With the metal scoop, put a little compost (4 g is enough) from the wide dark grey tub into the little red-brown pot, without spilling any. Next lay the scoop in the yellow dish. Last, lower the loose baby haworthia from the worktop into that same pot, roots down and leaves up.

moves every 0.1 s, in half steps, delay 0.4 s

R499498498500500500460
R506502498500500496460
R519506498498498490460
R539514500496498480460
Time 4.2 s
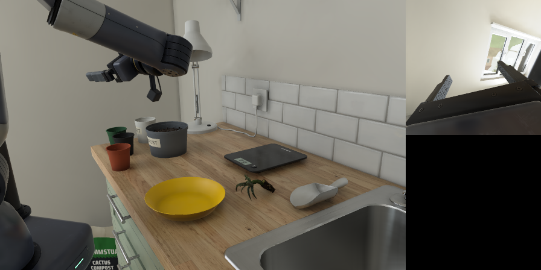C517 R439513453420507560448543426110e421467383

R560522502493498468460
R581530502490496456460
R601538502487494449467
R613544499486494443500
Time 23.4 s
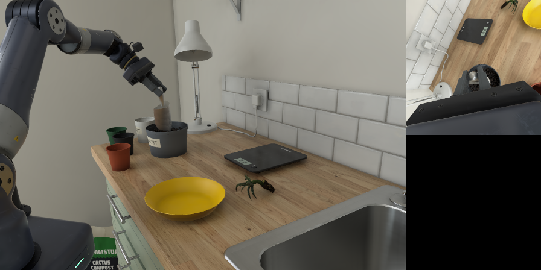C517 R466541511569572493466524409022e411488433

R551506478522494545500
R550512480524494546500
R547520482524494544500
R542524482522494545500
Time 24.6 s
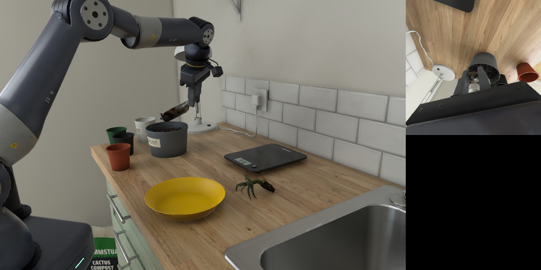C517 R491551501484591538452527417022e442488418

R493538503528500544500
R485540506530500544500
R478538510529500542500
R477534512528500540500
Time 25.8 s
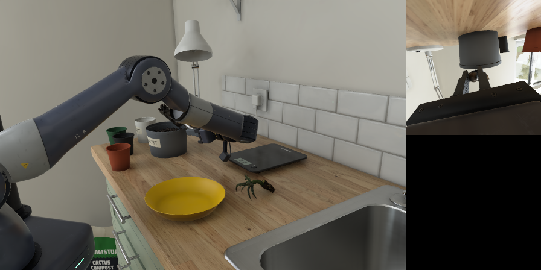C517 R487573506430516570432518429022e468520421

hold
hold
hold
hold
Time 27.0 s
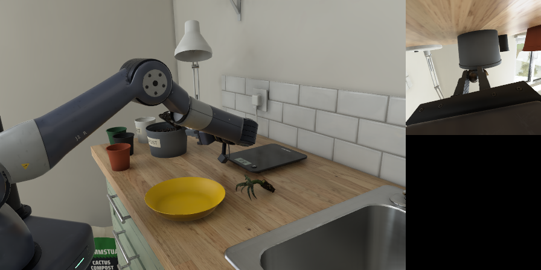C517 R486573506430514570432517429022e469522422

R497432484483494492500
R492436473481490486500
R486450463479486483500
R481458456479484481500
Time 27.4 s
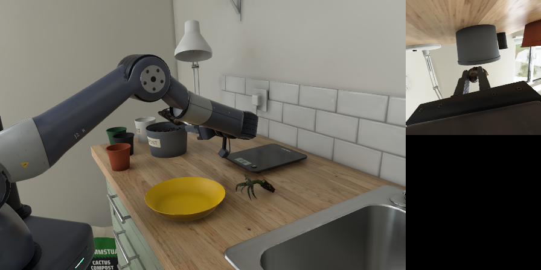C517 R486569505429518568434515427022e468520421

R478466455479482481500
R477470458480482478500
R474474461481482478500
R474476465483482477500
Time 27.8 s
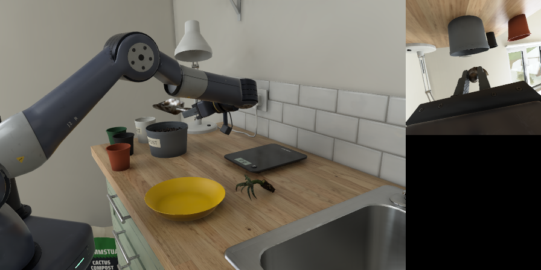C517 R484556499427536558441510420022e463509418

R475480474486480478500
R473482479489480474500
R474484481491480474500
R470484480491480474500
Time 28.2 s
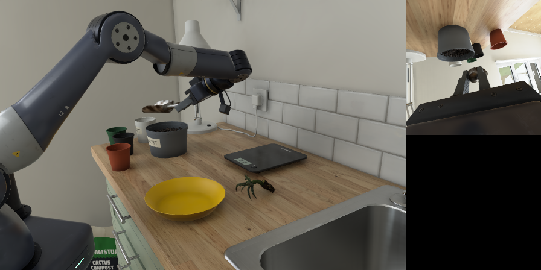C517 R479550490428556541454506411022e457499416

R469486483491480474500
R468486486491480475500
R469488489491480475500
R470490496493478475500
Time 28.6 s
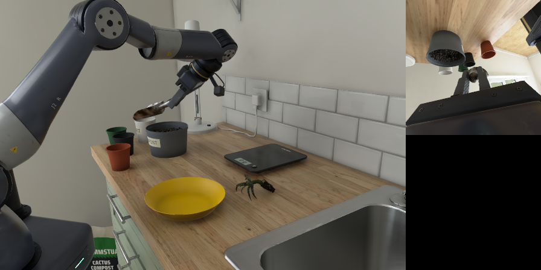C517 R474547486436573525469505405021e450492415

R471492499496478476500
R475494502497482477500
R479496502498486481500
R483498501499490487500
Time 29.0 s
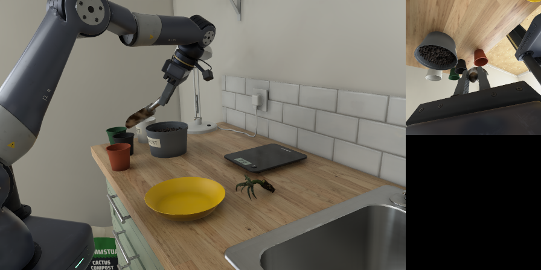C517 R467545483450586511485503401021e441486415

R488498498499492494500
hold
hold
R499498498500500500500
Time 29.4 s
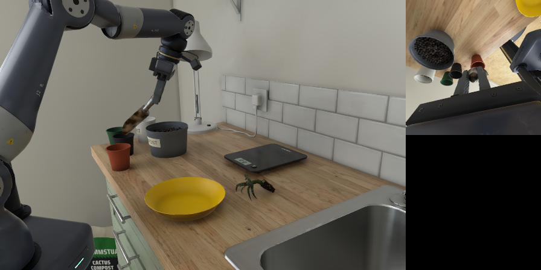C517 R462544484463593503499503400022e434482415

hold
hold
hold
hold
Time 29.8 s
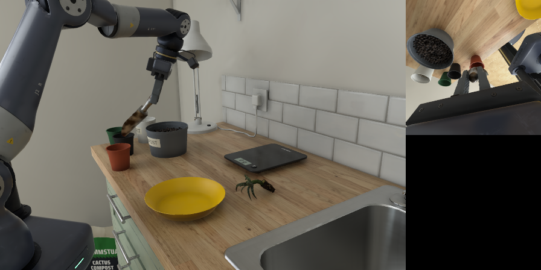C517 R462544484465594502501502400022e432481415

hold
hold
R494496502501496497500
R491494508501490493500
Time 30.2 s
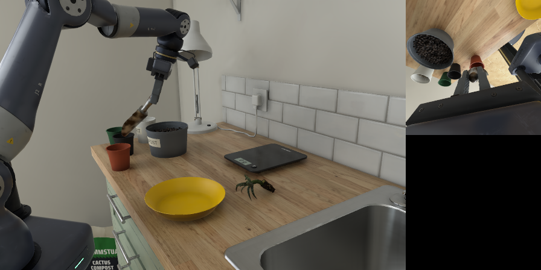C517 R462544484465594501501502400022e432481415

R484492518503480488500
R480492524504474485500
R476490526504470483500
R474490525505468482500
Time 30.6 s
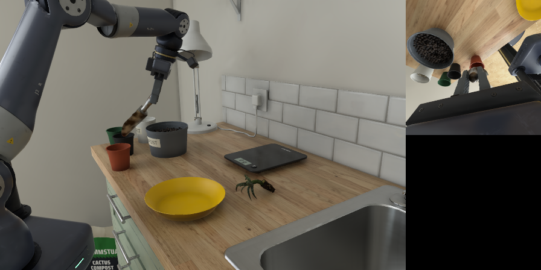C517 R461544485467594501504502400022e432481416

R472492525506466484500
R473494523505466487500
R475494522505464487500
R474494520506462489500
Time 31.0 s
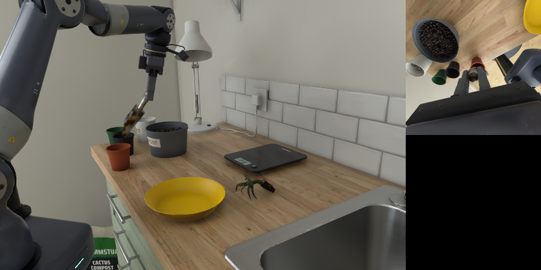C517 R457543490479598498525503403022e428481418

R473494518507460491500
R475494517505460491500
R472494516504460494500
R474496516505460496500
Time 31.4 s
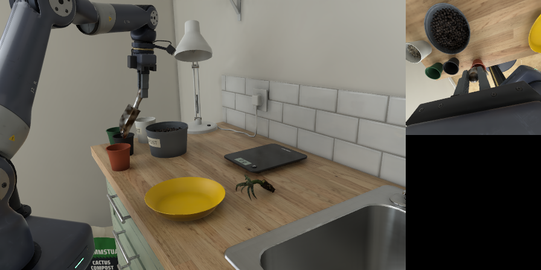C517 R451541496490599498550503414021e422480420

R475498513503460497500
R472498512504460498500
R472498510504460498500
R474496505504460498500
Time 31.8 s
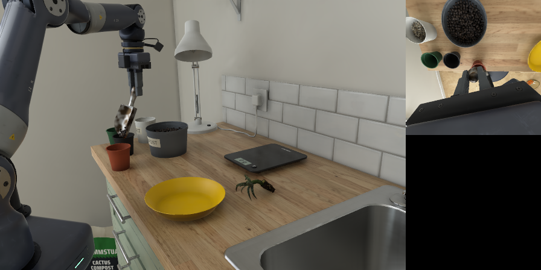C517 R445541500496600499574502433021e418480421

R472496501506460498500
R471494498508460499500
R472494495508460499500
R473494492508460499500
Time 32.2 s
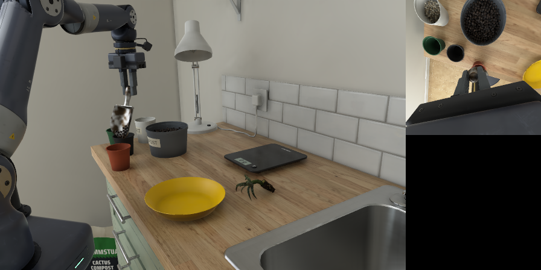C517 R439541503498600501591502459021e416480422

R476496489510462498500
R479494483513464499500
R483492475518468501500
R487492471520470502500
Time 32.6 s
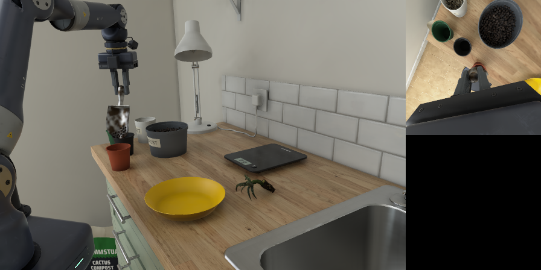C517 R433540503498600507599502490021e412477418

R492494466523472503500
R496496467526476504500
R501496462529480507500
R506498458530484509500
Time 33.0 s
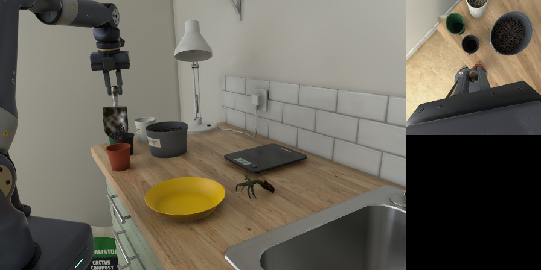C517 R429539499495598518599502517021e410472410

R507498462527490508500
R509500466525494507500
R510502467523498507500
R511502469523498507500
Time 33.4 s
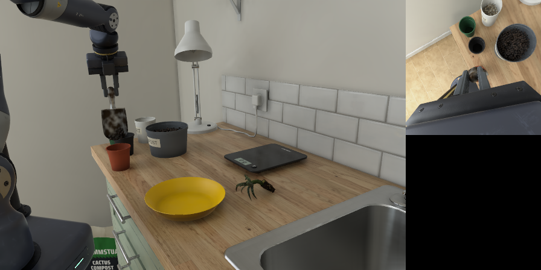C517 R428539492487592536594500534021e408467395

R510504472520498506500
R510504472520500506500
R509506470521500508500
R509506470523498507500
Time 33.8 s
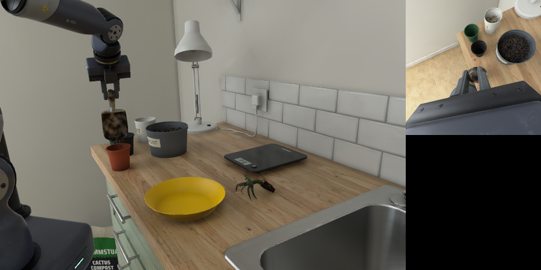C517 R430539485480582553593499538021e406464384

R508508473520498506500
R508510473520498506500
R508510473521500508500
R508510473521500508500
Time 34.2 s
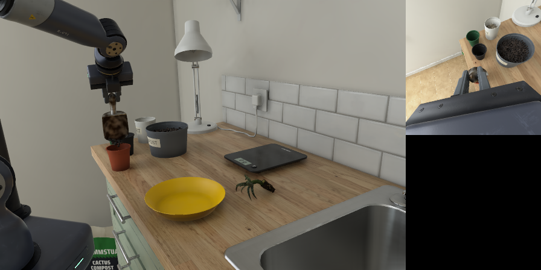C517 R432541479475571566592498538021e404463378

R509512474521500508500
R509512474521500508500
R506510480518500505500
R504508485514500503500
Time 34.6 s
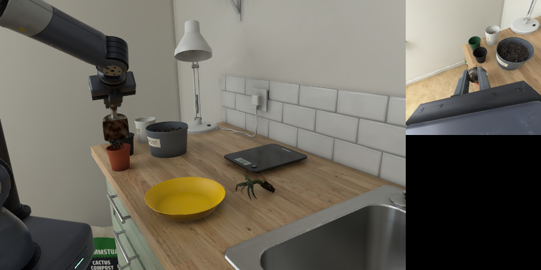C517 R434543474471558576592497538021e404463376

R502504490508500503500
hold
hold
hold
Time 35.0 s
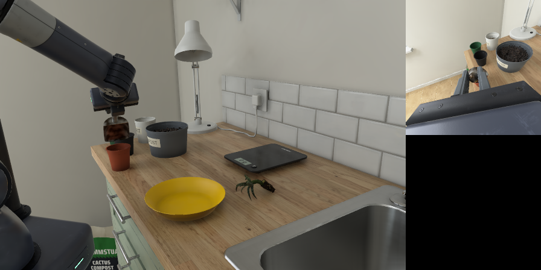C517 R435546469468544584593495538021e407464378

hold
R499498498502500499500
hold
hold
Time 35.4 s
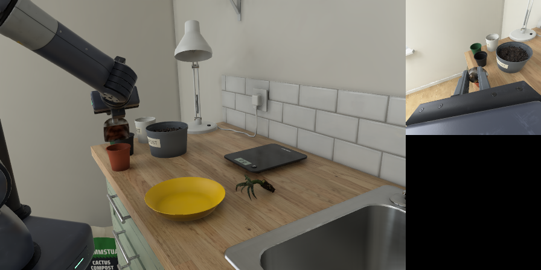C517 R436546469468542585593496538022e408464379

R498492501497500499500
R497484508489500496500
R494470516480498494500
R491454526469498489500
